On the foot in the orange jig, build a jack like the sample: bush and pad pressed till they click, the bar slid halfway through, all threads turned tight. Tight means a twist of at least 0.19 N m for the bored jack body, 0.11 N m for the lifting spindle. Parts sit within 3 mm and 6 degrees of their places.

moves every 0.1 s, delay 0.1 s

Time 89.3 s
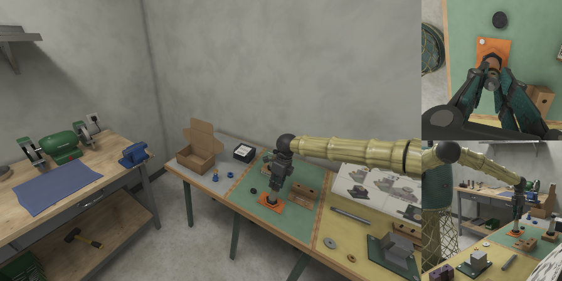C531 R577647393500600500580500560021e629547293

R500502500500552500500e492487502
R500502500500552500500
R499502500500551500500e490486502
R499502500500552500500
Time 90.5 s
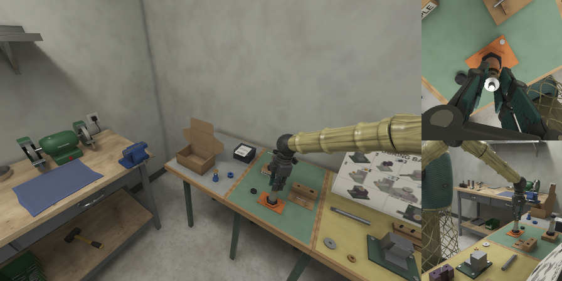C531 R577647393500600500502500400021e613527296

R499502500500501500500
hold
R500502500500499500514
hold
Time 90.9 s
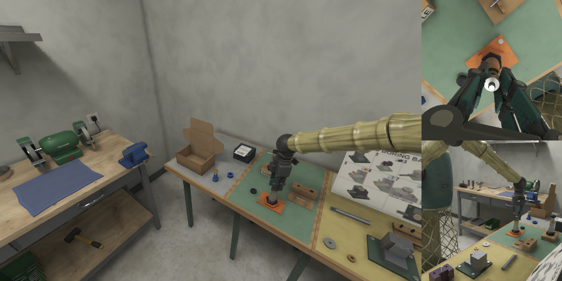C531 R577648393500600500499500400024e612526297

hold
R500499500500500500500
hold
R499499500500491500500e505504498
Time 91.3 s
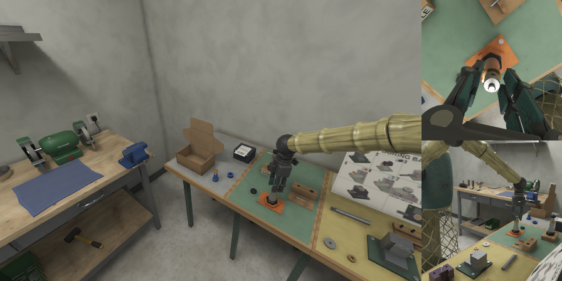C531 R577648392500600500499500400035e612527297

R499500500500480500500
R500500500500466500500e514513497
R500499500500453500500
R500500499500447500500e518519496
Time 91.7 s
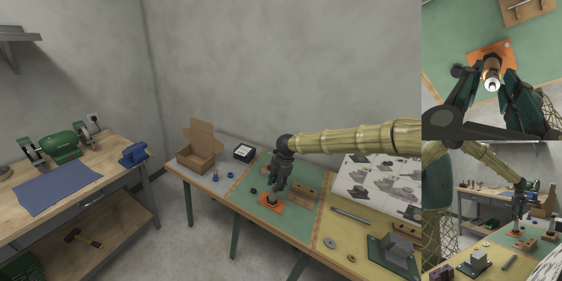C531 R577648392500600500538500407035e616530296

R500500500500446500500
R500501500500446500500e514519497
R500500500500446500500
R499500500500448500500e512517497
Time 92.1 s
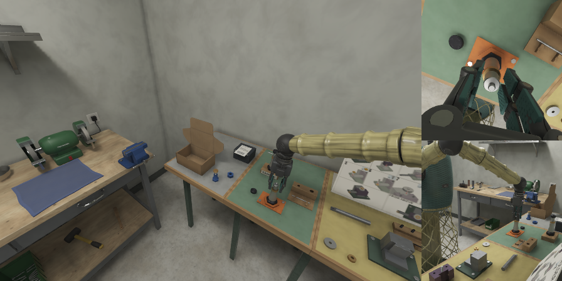C531 R577647392500600500593500464035e623537294

R500499500500448500500
R500501500500448500500e510516498
R499500500500448500500
R499500500500448500500e508514498
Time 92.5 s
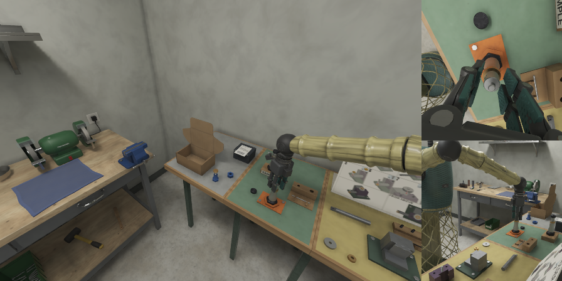C531 R577648392500600500591500541035e627544293

R500499500500448500500e508515498
R500500500500449500500
R500500500500448500500e506512498
R499500500500447500500
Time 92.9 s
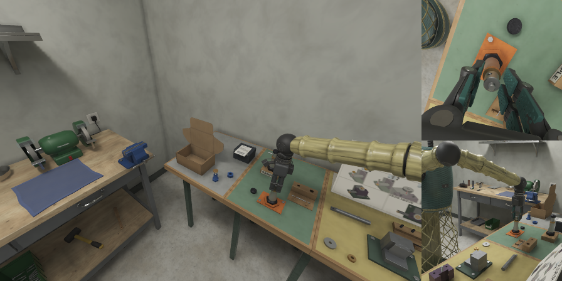C531 R577647393500600500536500593035e630550292

R499501500500447500500e505512499
R500499500500448500500e506512498
R500500499500448500500
R500500500500448500500e504511499
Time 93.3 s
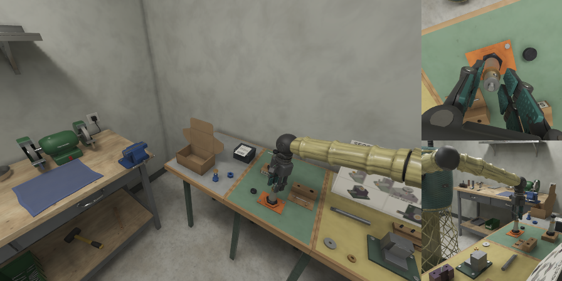C531 R577647392500600500458500591035e633555291

R500499500500448500500
R500500500500448500500e503509499
R499500500500448500500e503510499
R499500500500448500500
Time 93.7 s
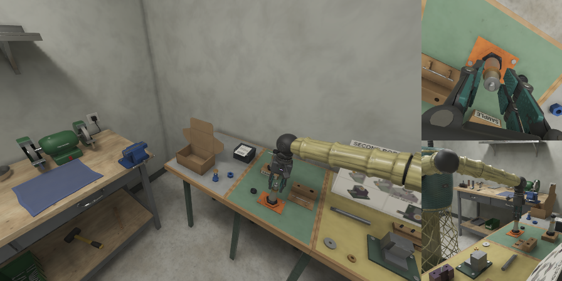C531 R577647392500600500406500534035e634559291

R500500500500449500500e502507500
R500500500500457500500
R500500500500469500500e502506499
R500500500500482500500
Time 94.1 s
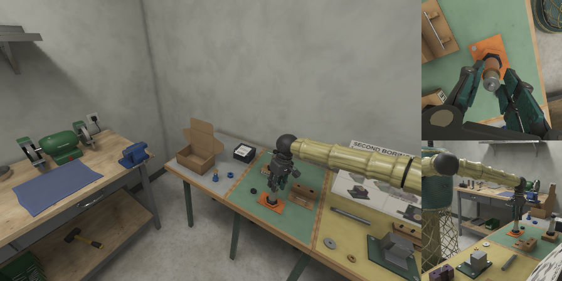C531 R577647392500600500406500466035e635562291

hold
R500499500
hold
R500500500500500500465
R500500500
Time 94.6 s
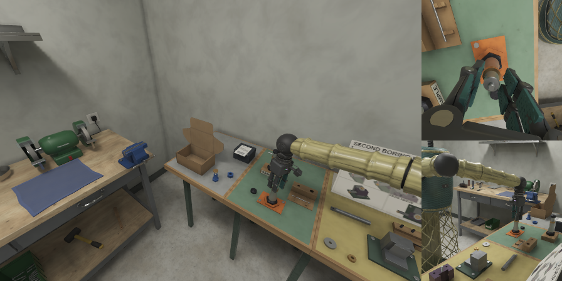C531 R577647392500600500410500457035e635563290

hold
hold
R499499500500501500500
R499499500500508500500
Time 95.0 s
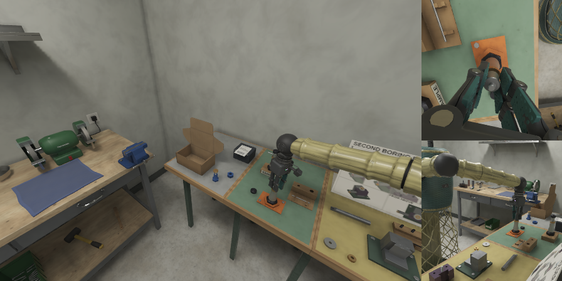C531 R577647392500600500410500457021e635563290

R499499500500518500500
R499500500500532500500
R499500500500544500500e492478503
R500500500500550500500e488469504
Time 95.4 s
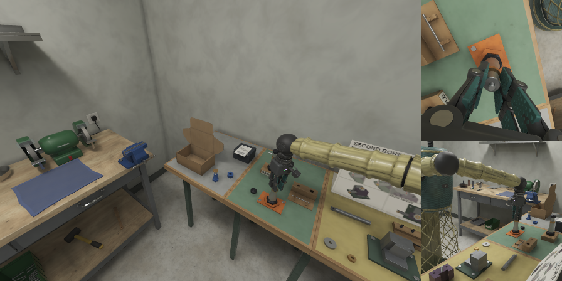C531 R577647393500600500401500483021e635561291

R499500500500552500500
R500500500500553499500e493485502
R500500500500552500500
R499500500500552500500e493488502
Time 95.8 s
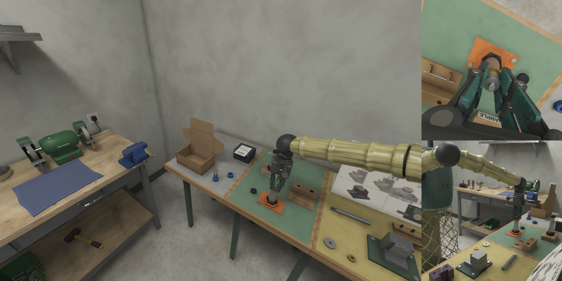C531 R577647393500600500418500557021e631551292

R500500500500552499500
R500500500500552500500e492487503
R500500500500552500500
R500500500500551500500e491487503
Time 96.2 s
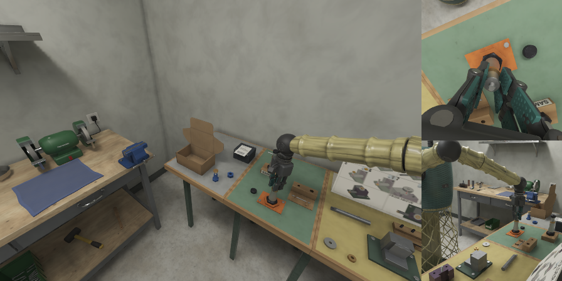C531 R577647393500600500483500599021e628545293

R500500500500552500500
R500500500500552500500e489485503
R500500500500554500500
R500500500500554500500e487484503
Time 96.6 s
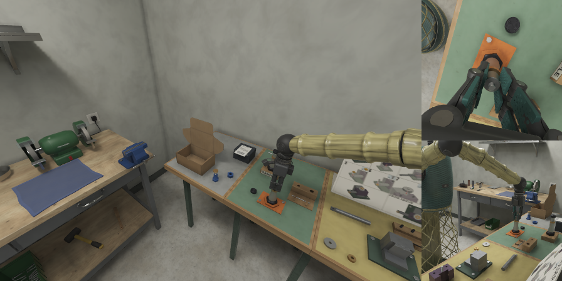C531 R577648393500600500558500582021e623538294

R500501500500554500500
R500501500500555500500e483483504
R500501500500555500500
R500501500500555500500e480481504
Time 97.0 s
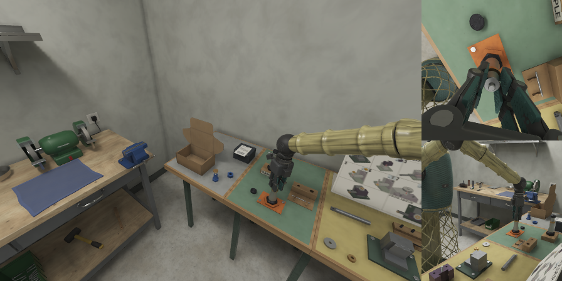C531 R577648393500600500599500513021e616530296

R500501500500555500500
R500501500500554500500e478483505
R500501500500554500500
R500501500500550500500e476485505
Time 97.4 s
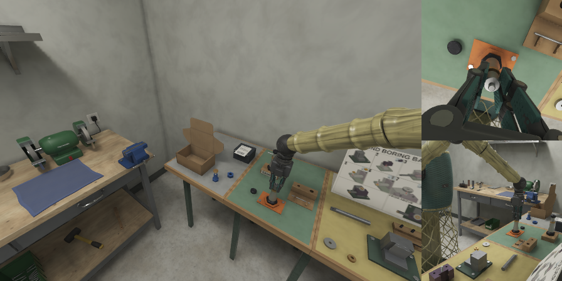C531 R577648393500600501576500435021e607522298

R500501500500538500500
R500501500500525500500
R500501500500512500500
R500501500500503500500
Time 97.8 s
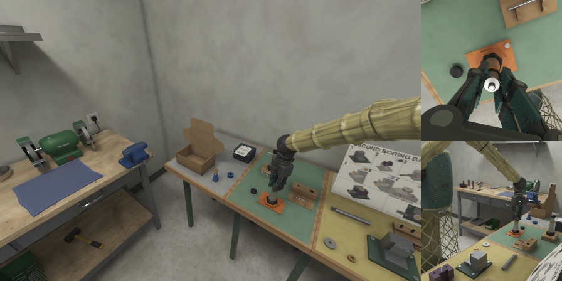C531 R577648393500600500527500404021e598517299

hold
hold
R500501500500499500514
hold
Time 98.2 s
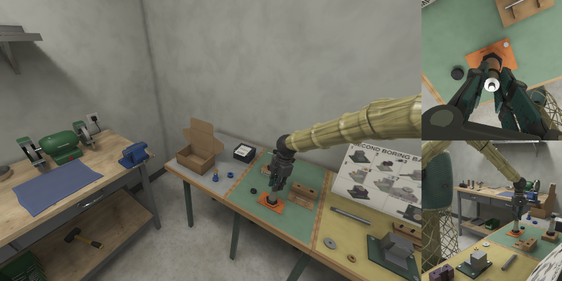C531 R577648393500600500524500403022e597516299

hold
R500499500500500500500
R499499500500497500500
R499500500500488500500
